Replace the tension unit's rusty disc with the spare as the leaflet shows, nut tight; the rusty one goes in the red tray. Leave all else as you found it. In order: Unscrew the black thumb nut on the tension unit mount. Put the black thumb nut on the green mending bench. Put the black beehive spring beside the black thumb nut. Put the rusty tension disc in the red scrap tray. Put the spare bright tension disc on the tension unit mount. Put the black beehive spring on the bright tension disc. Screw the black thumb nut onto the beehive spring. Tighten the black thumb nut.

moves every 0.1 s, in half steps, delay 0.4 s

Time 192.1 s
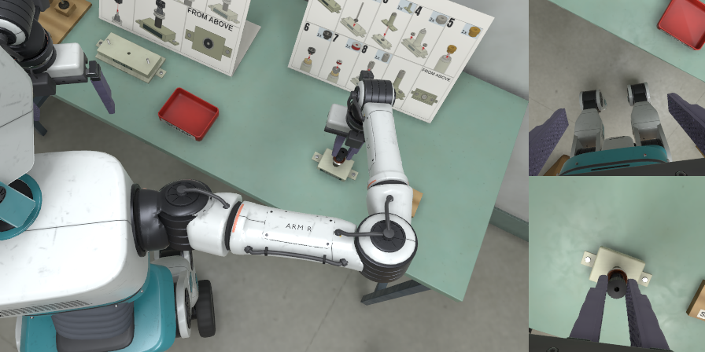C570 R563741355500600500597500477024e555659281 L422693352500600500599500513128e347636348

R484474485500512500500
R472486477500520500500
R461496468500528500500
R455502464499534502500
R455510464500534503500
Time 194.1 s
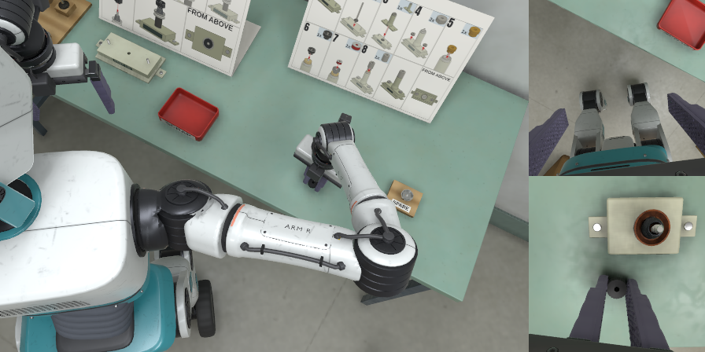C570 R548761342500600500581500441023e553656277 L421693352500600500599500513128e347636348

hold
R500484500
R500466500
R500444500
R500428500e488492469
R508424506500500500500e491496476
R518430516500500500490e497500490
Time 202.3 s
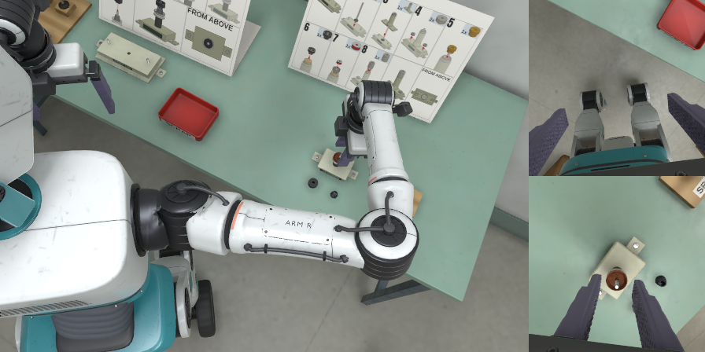C570 R562743355500600500500500400040e555656282 L422693352500600500599500513128e347636348

R500502500500438500485
R500498500500424500500
R500498500500420500500
R500500500500420500500
R500498500500424500500
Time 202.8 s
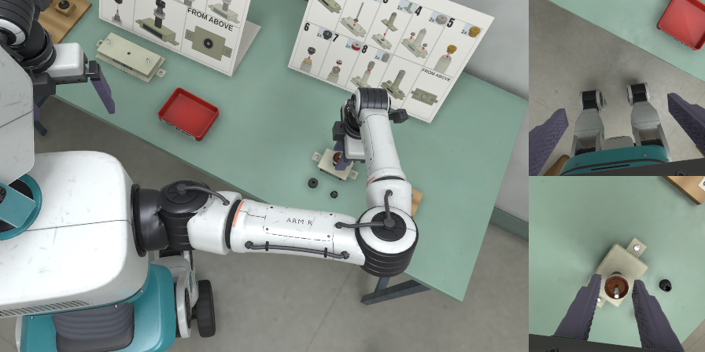C570 R563748355500600500506500400040e555658283 L422693352500600500599500513128e347636348

R500498500500438500500
R500498500500456500500e501508498
R500498500500478500495
R500498500
R500496500
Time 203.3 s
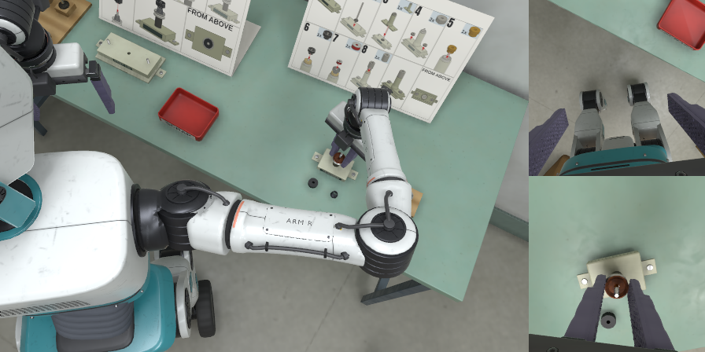C570 R563748355500600500571500429029e555658283 L422693352500600500599500513128e347636347

R500492500
R500488500
R498488499
R500492500
hold
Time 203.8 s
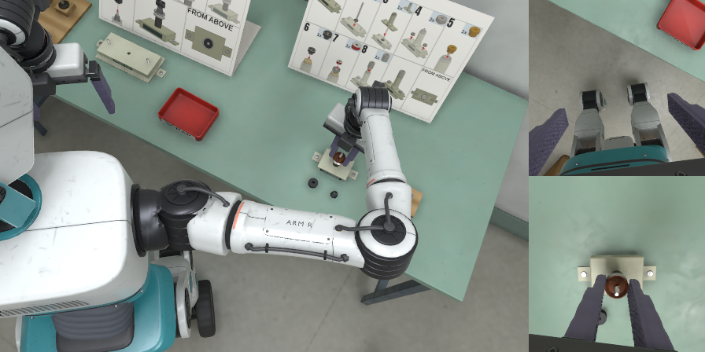C570 R563747355500600500580500440029e555659283 L422693352500600500599500513128e347636347

hold
hold
R500484500
R497468500
R492460501
R482464504
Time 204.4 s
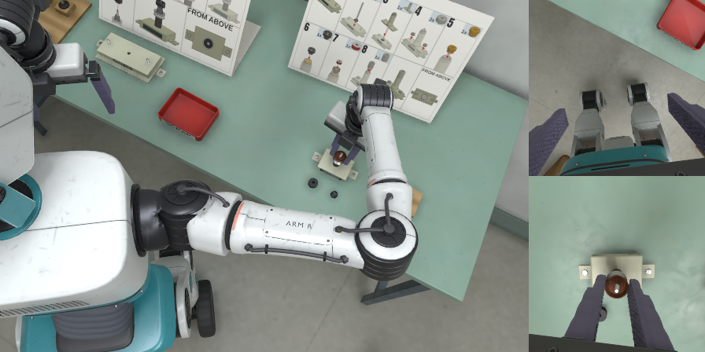C570 R563745355500600500580500440029e555658282 L422693352500600500599500513128e347636347

R459480514
R435496523
R417506530
R406508535
R401506535
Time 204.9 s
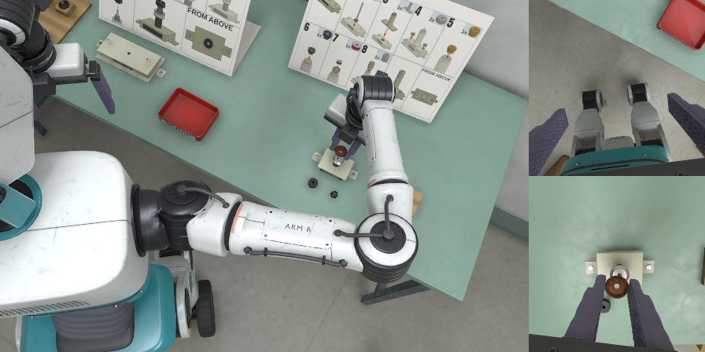C570 R560737355500600500580500440029e555657282 L422693352500600500599500513128e347636348

R401506535
R401508535
R401508535
R404508535
R404506535
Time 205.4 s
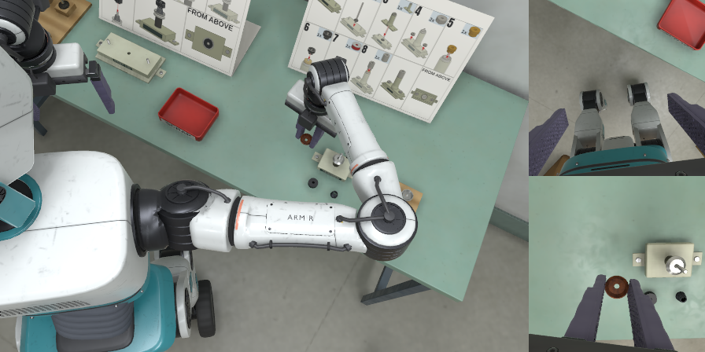C570 R535738364500600500580500440029e557662294 L422693352500600500599500513128e347636347

R401506535
R401506535e469550597
R401508535e462540597
R401508535e452542594
R401506535e444540591
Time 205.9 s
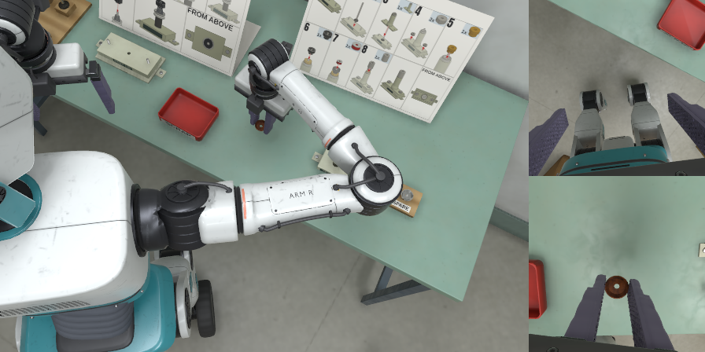C570 R508740373500600500580500440029e555676318 L422693352500600500599500513128e347636347

R404508535
R414510531
R429516524
R458524516
R482528507
